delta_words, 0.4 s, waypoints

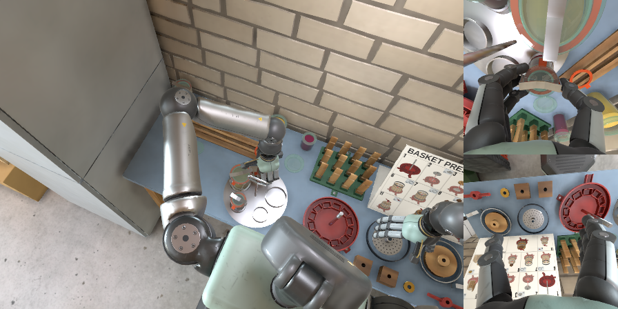R 487 1024 192, 0 100 -1, -91 0 40, 126, tips 0 -75 145, 23 74 147, 0 74 147, -23 74 147. L 109 1205 476, 0 100 0, -26 0 97, 59, tips 0 38 145, 23 -28 146, 0 -39 147, -23 -27 146. Base. Camera 1291, -1 91 41, 100 1 0

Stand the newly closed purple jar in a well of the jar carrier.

R right 0 tipaway 0 L down 1 tipleft 1 open 16t500511500i500486500m500490500r500484500 B500500500
